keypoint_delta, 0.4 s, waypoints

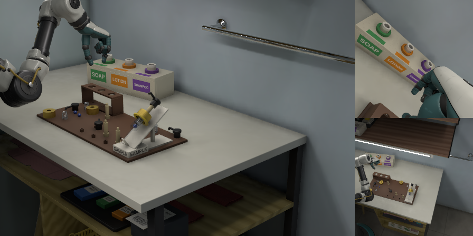R -264 513 1911, 9 99 -10, 69 1 72, 24, tips 15 20 124, 15 73 125, 7 44 74, -10 40 66, -21 39 59. Base. Camera 1469, 0 35 94, 100 0 0

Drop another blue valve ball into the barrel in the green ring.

R431603392499495482519494472t500499500i500500500m500500500r500500500l501500499 B500500500
